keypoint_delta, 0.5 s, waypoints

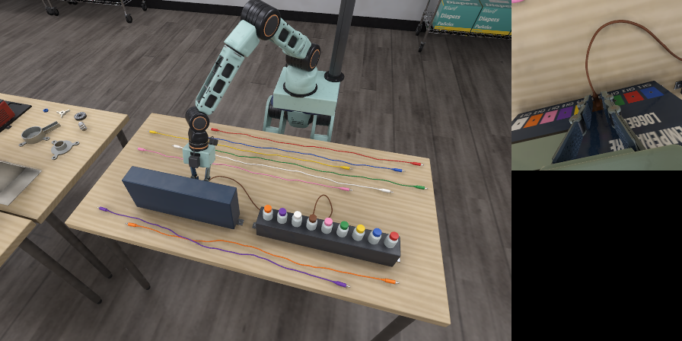R -225 876 670, -8 96 -28, 97 0 -26, 22. Base. Camera 936, -2 75 66, 100 3 0

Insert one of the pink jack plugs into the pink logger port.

R478460537488500515480500497 B500500500
